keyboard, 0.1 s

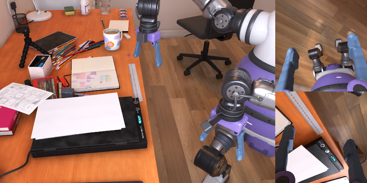R 40 527 971, 0 100 0, 76 0 -65, 100. L 241 586 560, 0 100 0, -76 0 65, 100. Camera 694, 0 58 82, 100 0 0

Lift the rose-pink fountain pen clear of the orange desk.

R> f5 L> f5
